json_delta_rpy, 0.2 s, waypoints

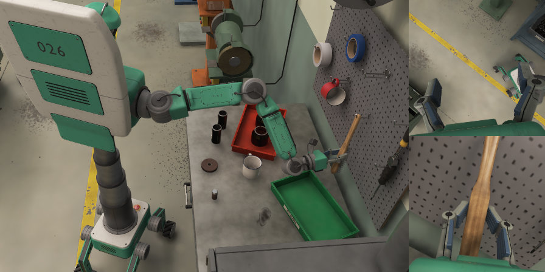R 164 -1016 304, 54 -84 9, -81 -49 33, 29. L 371 352 332, 41 -14 -90, -30 -95 1, 116. Base. Camera -1051 -792 1494, 67 20 -71, 31 -95 2

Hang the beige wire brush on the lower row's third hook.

{"right": {"position": {"x": 12.6, "y": -7.1, "z": -8.3}, "rotation": {"roll": -2.4, "pitch": -5.1, "yaw": -0.9}, "grip": 0.00}, "left": {"position": {"x": -0.2, "y": -0.2, "z": -0.1}, "rotation": {"roll": 0.1, "pitch": 0.0, "yaw": 0.0}}, "base": {"forward": -0.1, "left": 0.0, "turn_left": 0.0}}
